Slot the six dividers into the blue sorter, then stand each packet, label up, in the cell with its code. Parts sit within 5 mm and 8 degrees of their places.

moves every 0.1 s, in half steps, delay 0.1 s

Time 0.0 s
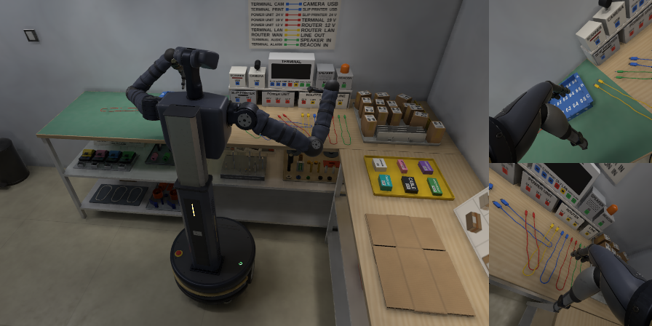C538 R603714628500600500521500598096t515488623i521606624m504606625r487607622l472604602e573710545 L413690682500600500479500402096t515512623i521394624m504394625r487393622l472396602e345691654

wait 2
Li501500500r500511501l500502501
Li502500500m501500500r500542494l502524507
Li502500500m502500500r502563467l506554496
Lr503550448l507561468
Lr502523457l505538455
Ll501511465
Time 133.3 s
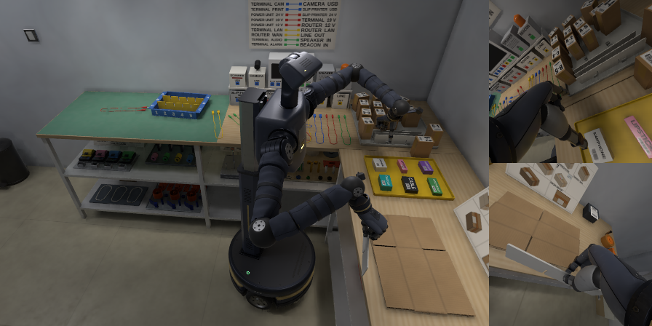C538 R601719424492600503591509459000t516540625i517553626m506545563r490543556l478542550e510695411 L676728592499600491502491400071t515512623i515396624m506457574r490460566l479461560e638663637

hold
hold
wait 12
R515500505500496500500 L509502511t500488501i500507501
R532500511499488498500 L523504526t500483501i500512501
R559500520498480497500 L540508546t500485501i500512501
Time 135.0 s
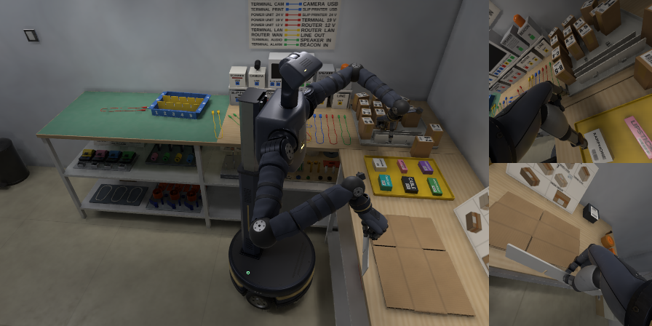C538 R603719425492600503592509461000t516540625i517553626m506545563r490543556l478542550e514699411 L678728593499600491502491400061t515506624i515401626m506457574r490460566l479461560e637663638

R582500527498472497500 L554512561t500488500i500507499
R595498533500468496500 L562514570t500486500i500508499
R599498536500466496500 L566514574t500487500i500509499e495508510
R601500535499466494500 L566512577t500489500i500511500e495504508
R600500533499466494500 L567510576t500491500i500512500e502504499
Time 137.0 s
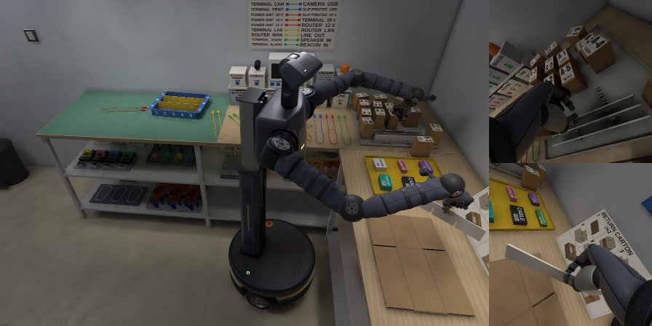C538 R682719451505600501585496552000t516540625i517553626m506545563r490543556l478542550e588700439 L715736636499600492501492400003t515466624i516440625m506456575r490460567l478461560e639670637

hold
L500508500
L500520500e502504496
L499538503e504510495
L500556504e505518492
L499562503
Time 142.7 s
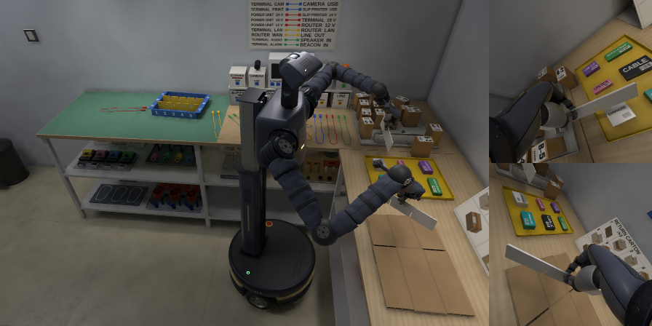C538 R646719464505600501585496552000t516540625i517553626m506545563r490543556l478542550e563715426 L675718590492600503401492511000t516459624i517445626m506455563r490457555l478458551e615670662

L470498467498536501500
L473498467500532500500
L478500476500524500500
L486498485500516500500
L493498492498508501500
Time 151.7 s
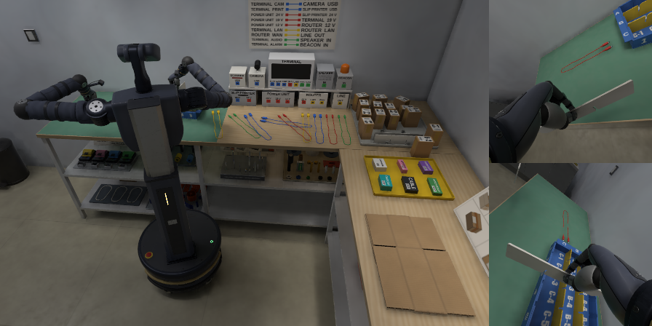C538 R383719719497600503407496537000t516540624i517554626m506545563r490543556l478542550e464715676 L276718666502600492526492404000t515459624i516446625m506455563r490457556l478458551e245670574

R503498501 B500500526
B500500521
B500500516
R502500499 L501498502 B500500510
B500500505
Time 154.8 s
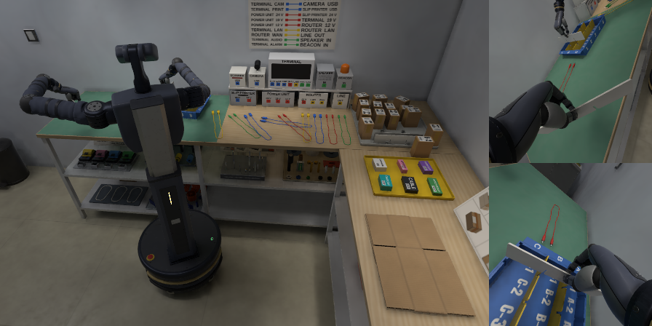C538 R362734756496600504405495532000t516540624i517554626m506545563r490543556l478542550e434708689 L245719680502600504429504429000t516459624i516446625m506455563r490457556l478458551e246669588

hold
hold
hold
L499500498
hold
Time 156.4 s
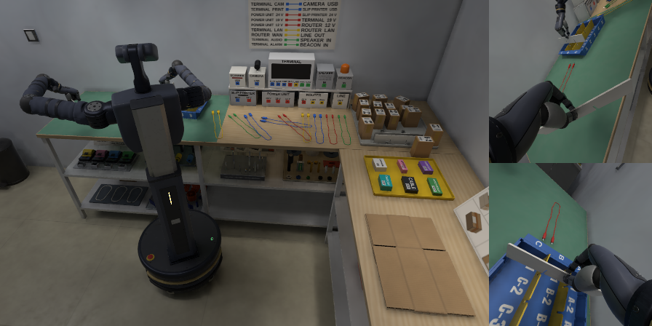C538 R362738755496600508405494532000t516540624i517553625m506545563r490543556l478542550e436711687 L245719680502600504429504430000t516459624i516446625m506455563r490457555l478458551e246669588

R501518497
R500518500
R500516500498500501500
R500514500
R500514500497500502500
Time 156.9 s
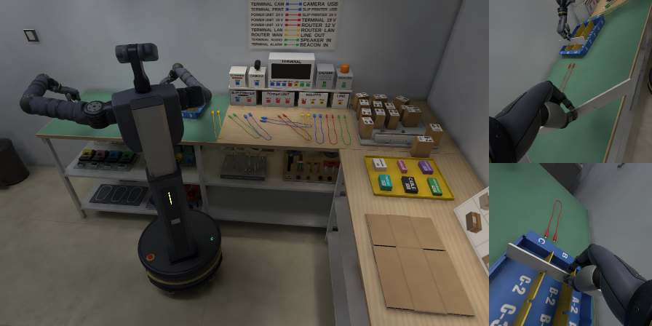C538 R362742755496600507405494532000t516540624i517553625m506545563r490543556l478542550e435713686 L245719680502600504429504430000t516459624i516446625m506455563r490457555l478458551e246669588

R501516502496500500500
R501520502496500500500
R501518502
R501514502498500501500
R501510502
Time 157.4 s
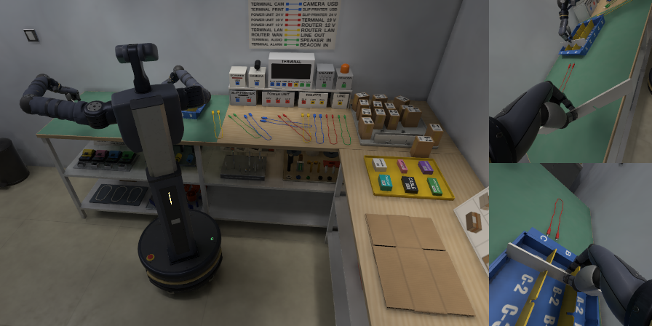C538 R362747756495600504405494532000t516540624i517553625m506545563r490543556l478542550e434714686 L245719680502600504429504430000t516459624i516446625m506455563r490457555l478458551e246669588

hold
hold
Lt500492497i501508497
hold
hold
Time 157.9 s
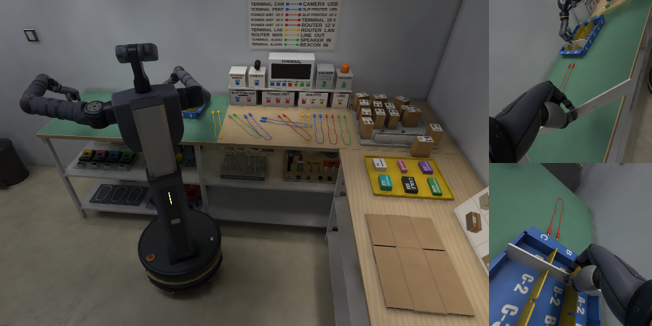C538 R362747756495600504405494532000t516540624i517553625m506545563r490543556l478542550e434714686 L245719680502600504429504430000t515459624i516446625m506455563r490457555l478458551e246669588

R500502500
R500508500
R500514500
R500518500
R500518500
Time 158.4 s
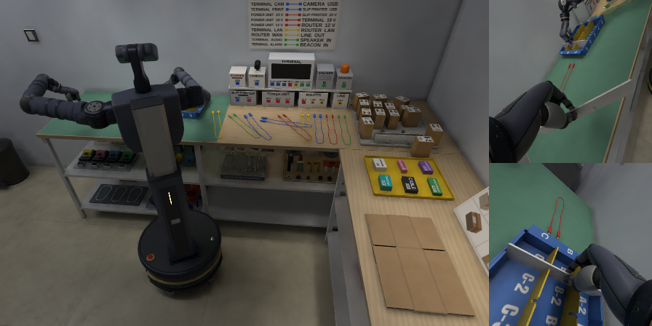C538 R362750756495600504405494532000t516540624i517553625m506545563r490543556l478542550e434715685 L245719680502600504429504430000t515459624i516446625m506455563r490457555l478458551e246669588

R501516497
R501510497
R500506500
hold
hold
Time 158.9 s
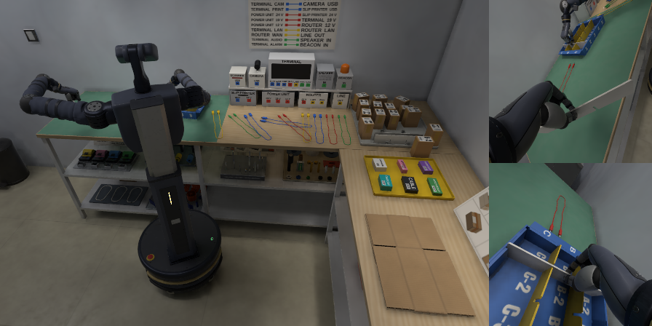C538 R362752756495600504405494532000t516540624i517553625m506545563r490543556l478542550e433716685 L245719680502600504429504430000t515459624i516446625m506455563r490457555l478458551e246669588

hold
Rt500504499i500495499
Rt499500500i500500501
Rt500498500i500501500
Rt500497500i500502499
Rt501496500i500503499
Rt500495500i499509500m500499503r500499502l500499501
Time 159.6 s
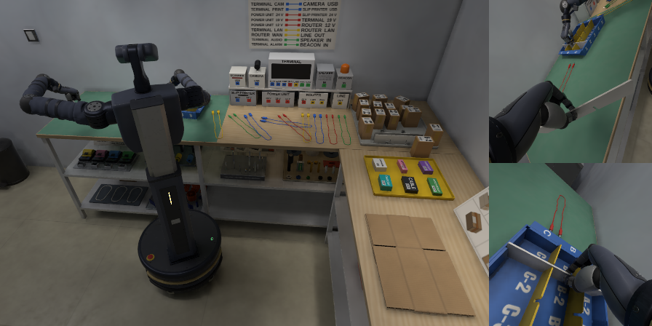C538 R362753756495600504405494532000t516537625i517554626m506545563r490543556l478542550e433716685 L245719680502600504429504430000t515459624i516446625m506455563r490457555l478458551e246669588

Ri499506500m500500504r501496504l501498505
Ri499502500m500498505r500499505l500499504
Rm500499506r500499503l501498504
Rm500500504r500501505l501499504
R500494500m500501504l501499504 L506500499
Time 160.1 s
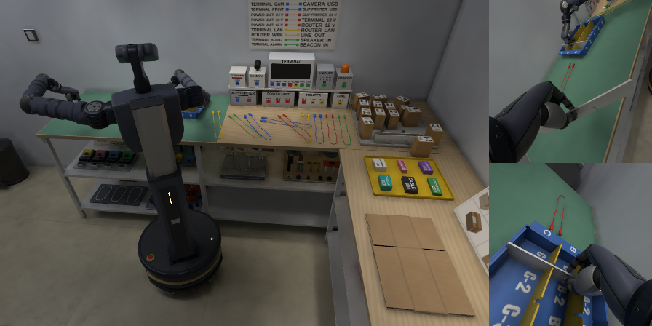C538 R362753756495600504405494532003t516533625i516560626m506543569r490541561l478539555e433716685 L245719680502600504429504430000t515459624i516446625m507455563r490457555l478458551e246669588

R502486499m500501503 L516500495
R508472493r500500502 L529500490
R517456482m500500502l500500501 L546498484
R531448467r500499501 L559498481
R548448448r500499501 L563498480
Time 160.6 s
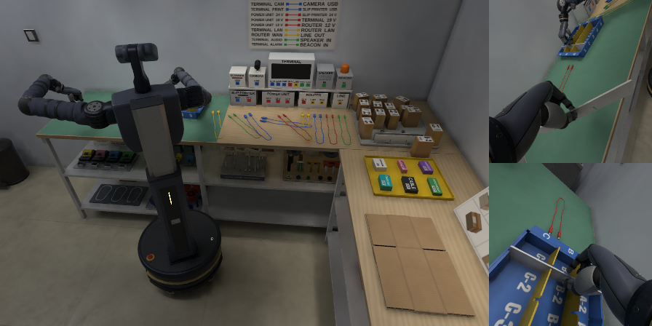C538 R365746753495600505405494532003t516533625i516560626m506544573r490541565l479539559e439716685 L252719678502600504429504430000t515459624i516446625m506455563r490457555l478458551e245669583

R560452433497500499500 L555498483
R566456427e589504476 L539500488
R567458429 L522500494
R565460430 L508500498
R552466440 L502500499
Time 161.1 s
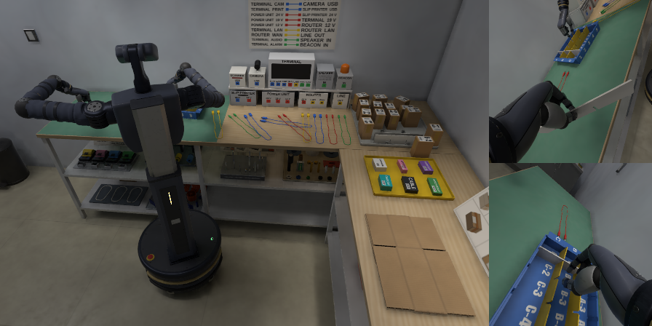C538 R381733736495600504405494532003t516533625i516560626m506544574r490540566l479539560e461718678 L263719674502600504429504430000t515459624i516446625m507455563r490457556l478458551e245669579

R538476458
R523486477
R510494489
hold
hold
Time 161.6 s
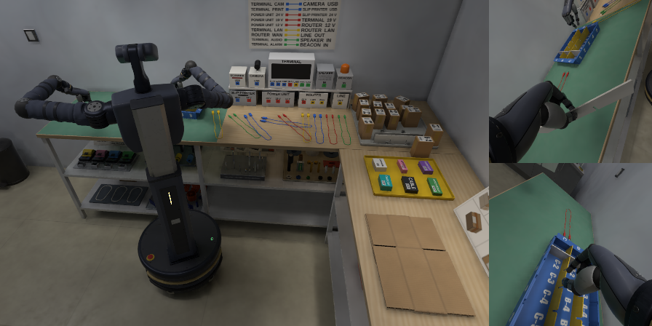C538 R388729728495600504405494532003t516533625i516560626m506544574r490540566l479539560e468717675 L263719674502600504429504430000t515459624i516446625m506455563r490457555l478458551e245669579

hold
B500500498
B500500491
B500500480
B500500469
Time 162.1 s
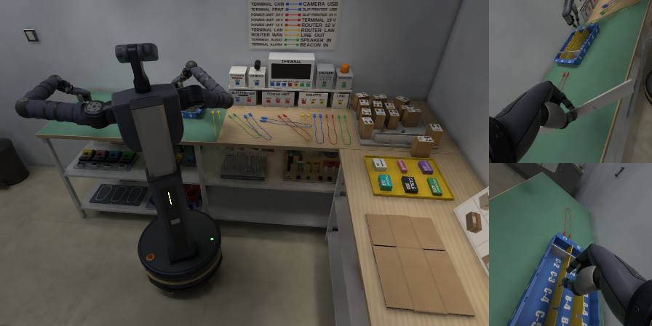C538 R391729728496600504406495534003t516533625i516560626m506544574r490540566l479539560e470717673 L265719677502600504427504432000t515459624i516446625m506455563r490457555l478458551e245669583

R504502502 L504498502 B500500459
B500500450
R504500500 L504500502 B500500441
B500500435
B500500429
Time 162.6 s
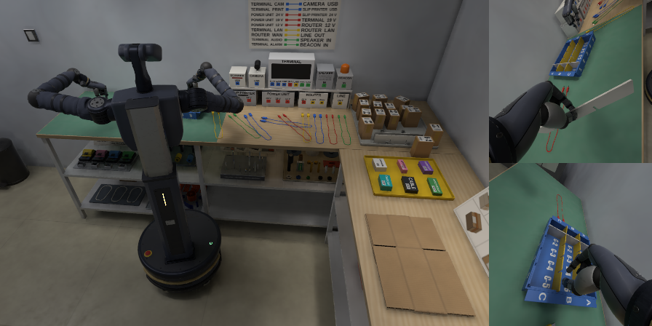C538 R421729724496600504415495552003t516533625i516560626m506544574r490540566l479539560e488717655 L287719699503600503415504447000t515459624i516446625m507455563r490457555l478458551e249669610

B500500424
B500500420
R502500499 B500500419
L502498499 B500500418
B500500419
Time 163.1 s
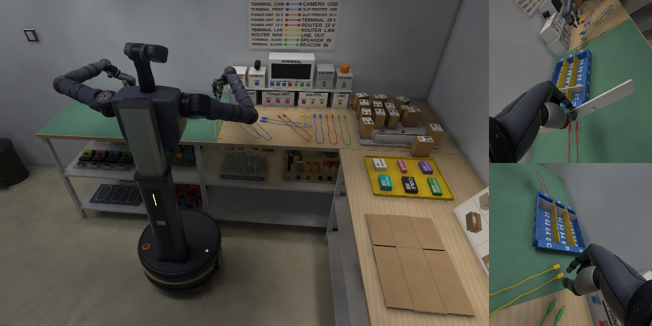C538 R462729707498600505433494574003t516533625i516560626m506544574r490540566l479539560e506717622 L327719722503600502404504474000t515459624i516446625m507455563r490457555l478458551e264669648

B500500422
B500500426
B500500430
B500500437
L497500499 B500500445
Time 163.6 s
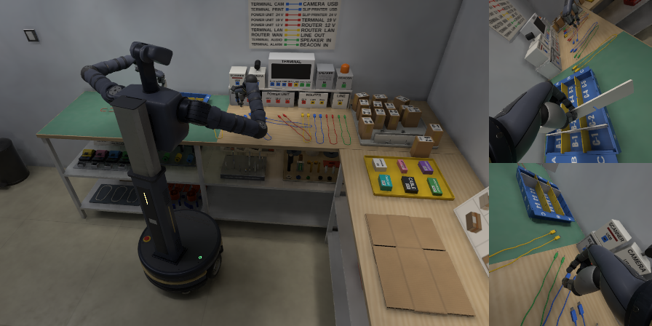C538 R494729682499600506455494589003t516533625i516560626m506544574r490540566l479539560e514717589 L368719732504600501400504500000t515459624i516446625m506455563r490457555l478458551e288669678

R498498501 B500500454
B500500463
R497500502 B500500473
L497500499 B500500483
R497500502 L496500500
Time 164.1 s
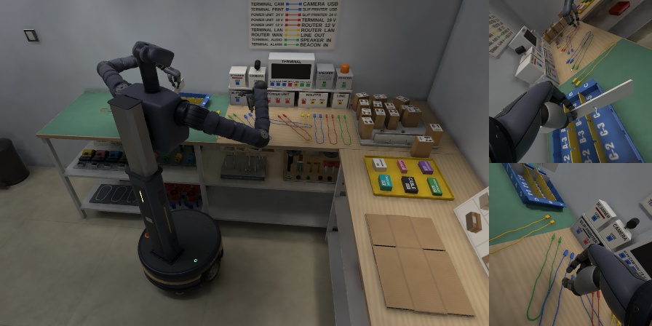C538 R506729668500600506467494594003t516533625i516560626m506544574r490540566l479539560e514717573 L387719733504600501401504513000t515459624i516446625m506455563r490457556l478458551e301669689

hold
hold
hold
Lt502492497
hold
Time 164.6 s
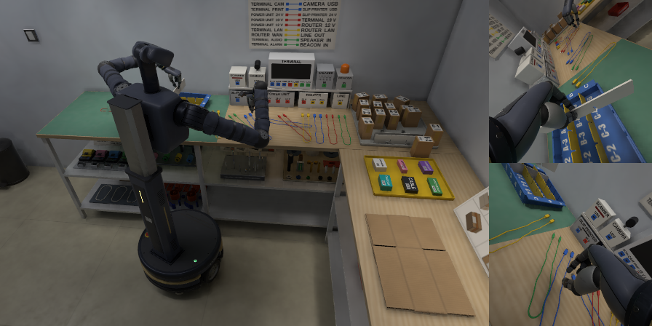C538 R506729668500600506467494594003t516533625i516560626m506544574r490540566l479539560e514717573 L387719734504600501401504513000t515459624i516446625m506455563r490457556l478458551e301669689

hold
L498500501
L495508510
L488518523
L480532540
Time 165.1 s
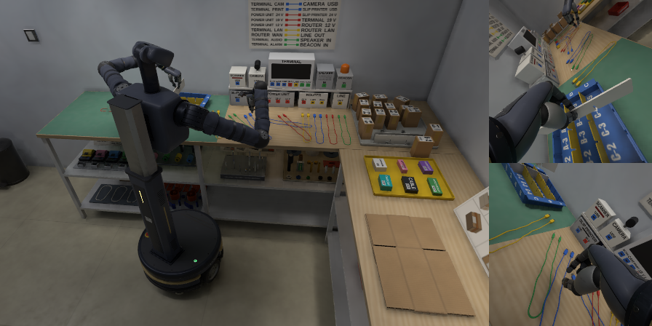C538 R506729668500600506467494594003t516533625i516560626m506544574r490540566l479539560e514717573 L386721736504600501401504513000t516459624i516446625m506455563r490457555l478458551e301670690

L471544555
L467550562498500501500
L467548562
L475538548
L484524531
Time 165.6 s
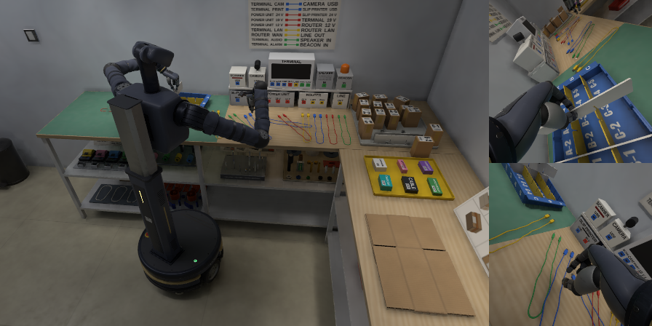C538 R506729668500600506467494594003t516533625i516560626m506544574r490540566l479539560e514717573 L378733751504600499401504513000t516459624i516446625m507455563r490457556l478458551e308675694

L492510514
hold
L500500500
hold
hold
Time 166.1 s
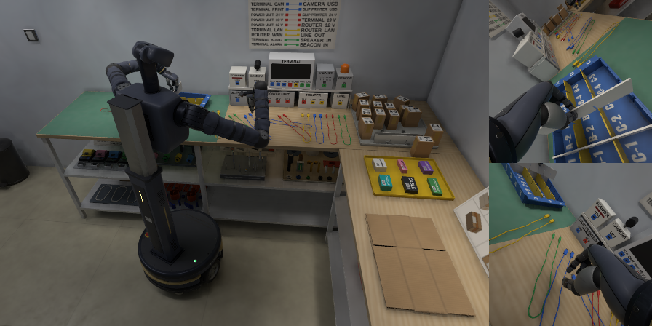C538 R506729668500600506467494594003t516533625i516560626m506544574r490540566l479539560e514717573 L377735753504600500401504513000t516459624i516446625m506455563r490457555l478458551e309675694

hold
hold
hold
L502498499
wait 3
L500500500
L501502502497500499500
L501506502496502500500
L501508502496504500500
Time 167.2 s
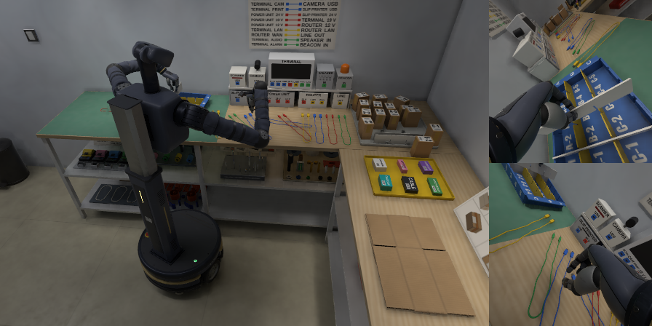C538 R506729668500600506467494594003t516533625i516560626m506544574r490540566l479539560e514717573 L377735753504600498401504513000t516459624i516446625m507455563r490457556l478458551e310676695

L500512504496504500500
L499514503494502501500t500492498e518498506
L501514502
L501514502
L500518500
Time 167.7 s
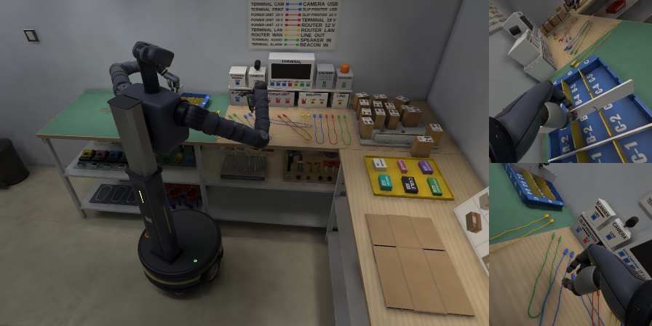C538 R506729668500600506467494594003t516533625i516560626m506544574r490540566l479539560e514717573 L377738753503600495401504515000t515459624i516446625m506455563r490457556l478458551e313676697

L500518500
L500516500502500499500
L500514500503500498500
L500516500504500500500
L500518500504500500500
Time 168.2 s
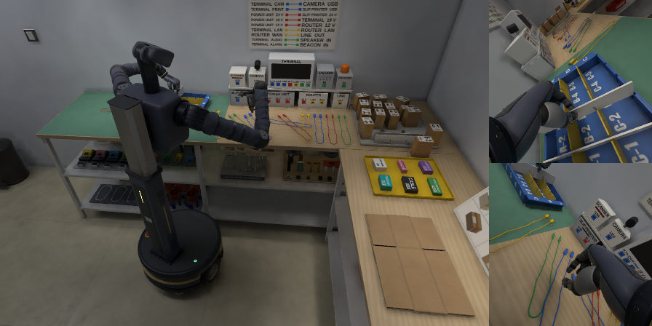C538 R506729668500600506467494594003t516533625i516560626m506544574r490540566l479539560e514717573 L378743753504600497401504515000t516459624i516446625m506455563r490457555l478458551e313678697

L498522501504500500500
L497522502503500498500
L498520501503500498500
L499514503
L501506502
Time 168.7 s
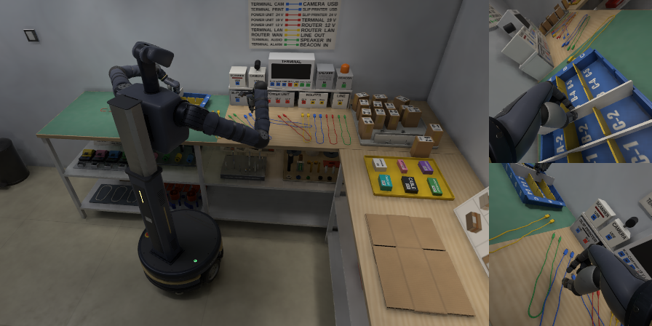C538 R506729668500600506467494594003t516533625i516560626m506544574r490540566l479539560e514717573 L377747753505600499401505515000t516459625i516446625m507455563r490457555l478458551e312680696

hold
hold
L500500500
L500502500
L500504500
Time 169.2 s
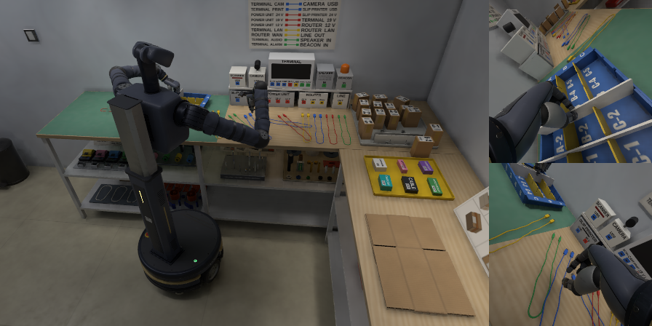C538 R506729668500600506467494594003t516533625i516560626m506544574r490540566l479539560e514717573 L377747753505600499401505515000t515459625i516446625m506455563r490457555l478458551e312680696

L500508500
L500514500
L500518500
L501518502
L501516502
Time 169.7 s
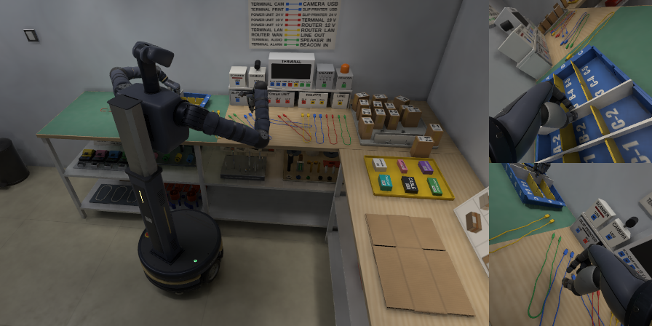C538 R506729668500600506467494594003t516533625i516560626m506544574r490540566l479539560e514717573 L377751753505600499401505516000t516459625i516446625m506455563r490457555l478458551e313682696

L500510500
L500506500
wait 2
Lt500493498i501506499
Lt500498499i500502499
Lt500501500i500499500
